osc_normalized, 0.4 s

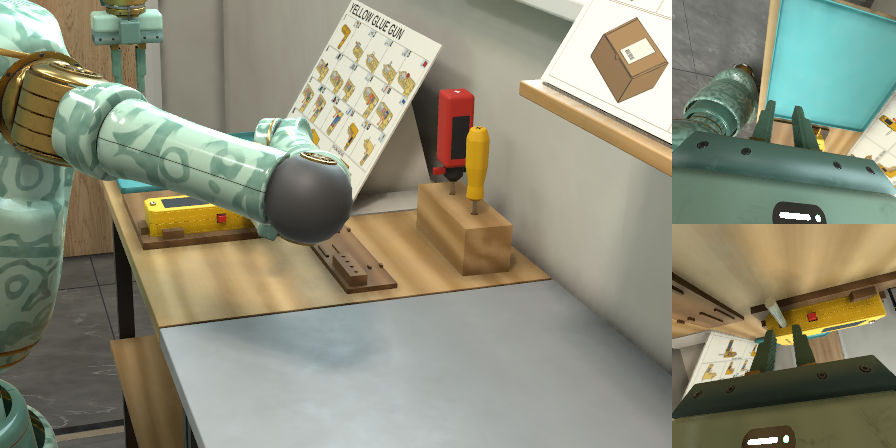R 454 -115 61, 25 73 -64, -95 33 0, 24. L 443 259 160, 0 0 -100, 94 -33 0, 25. Base. Camera -347 -1388 616, 56 75 -36, 81 -59 2

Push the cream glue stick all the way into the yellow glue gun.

[-0.079, -0.231, 0.436, 0.000, -0.002, 0.007, -0.30, 0.000, 0.000, 0.000, 0.000, 0.000, 0.000, 0.55, 0.000, 0.000, 0.000]
